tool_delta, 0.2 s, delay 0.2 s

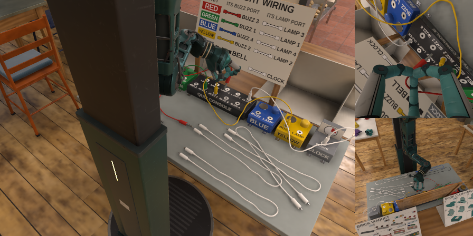R 215 617 871, 56 80 23, -76 38 52, 0, tips 0 -9 137, 5 3 134, -8 5 138. Base. Camera 781, 0 70 71, 100 -1 0

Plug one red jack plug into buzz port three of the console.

R510501530512489521501t500515489i488493489m519489483 B500500500
